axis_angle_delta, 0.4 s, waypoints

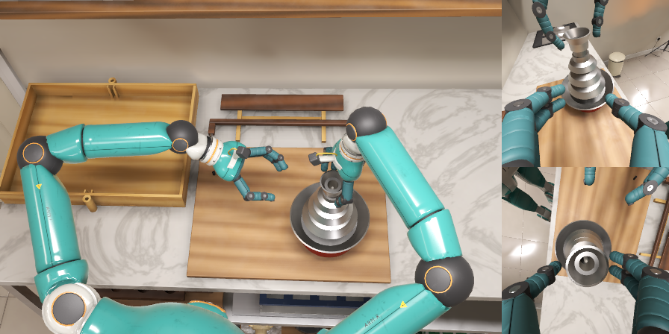R 483 -207 1129, -3 19 -98, 90 43 6, 70, tips 0 -44 145, 12 43 146, -12 43 146. L 474 -73 1095, 5 -84 -53, -99 5 -16, 58, tips 0 38 145, 12 -37 146, -12 -38 147. Base. Camera -143 -283 2282, 46 20 -86, 28 -96 -7

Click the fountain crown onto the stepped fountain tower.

right position: 0.2 -1.7 3.6; rotation: 0.94 0.33 -0.01 3.6; gripper: 7.1; thumb: 0.0 0.0 0.0; index: 0.0 0.1 0.0; middle: 0.0 0.0 0.0
left position: 0.0 0.0 0.0; gripper: 5.8; thumb: 0.0 0.0 0.0; index: 0.0 0.0 0.0; middle: 0.0 0.1 0.0
